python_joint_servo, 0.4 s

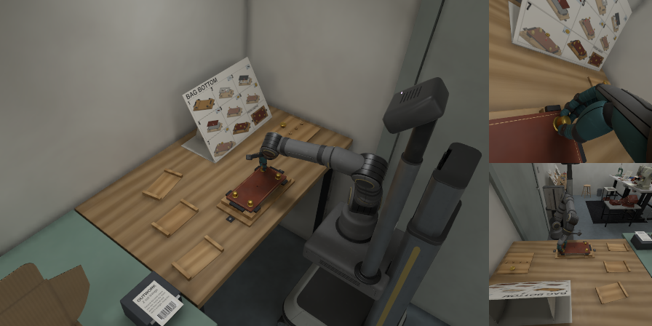R joints 66 -30 78 108 -4 61 67, 427 101 62, 0 1 -100, 65 -76 -1, 9, tips 11 29 105, 21 50 105, 5 51 106. Torso joints 342. Base. Camera -178 1008 1006, 46 -60 -65, -79 -62 1
arm.servo_j([1.152, -0.518, 1.368, 1.881, -0.069, 1.071, 1.162])
arm.gripper.move(0.009)
arm.move_thumb(0.011, 0.029, 0.105)
arm.move_index(0.021, 0.050, 0.105)
arm.move_middle(0.005, 0.051, 0.106)
torso.move(0.342)
base.move(0.000, 0.000, 0.000)

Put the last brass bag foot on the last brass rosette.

arm.servo_j([1.819, -0.848, 1.695, 1.374, 0.218, 1.788, 1.797])
arm.gripper.move(0.000)
arm.move_thumb(0.015, 0.044, 0.100)
arm.move_index(0.019, 0.043, 0.103)
arm.move_middle(0.005, 0.044, 0.103)
